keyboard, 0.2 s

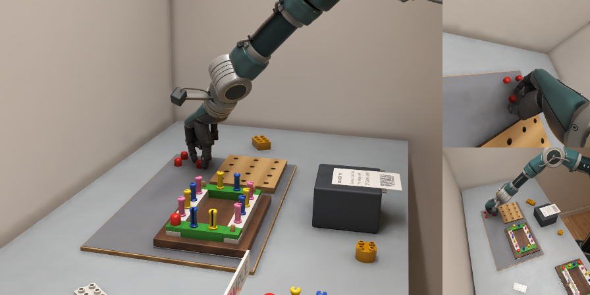R -47 418 1130, 1 100 0, -50 1 86, 16, tips 15 25 124, 15 69 125, 6 43 74, -10 40 66, -21 39 59. Base. Camera 443, 0 33 95, 100 0 0

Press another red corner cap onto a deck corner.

> x5 thumb 0 3 0 index 1 -4 0
